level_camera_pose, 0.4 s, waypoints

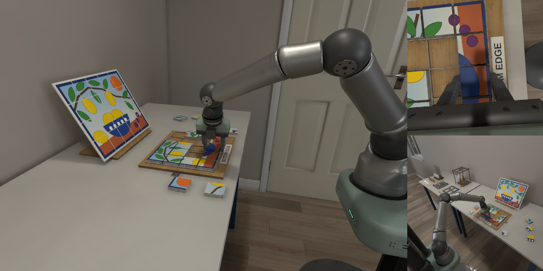R 47 384 822, 8 94 33, 97 0 -23, 53. Base. Camera 415, 1 38 92, 100 -2 0
R512596455508594533597500477053 B500500500

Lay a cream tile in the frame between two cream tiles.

R512596456508594533597500477068
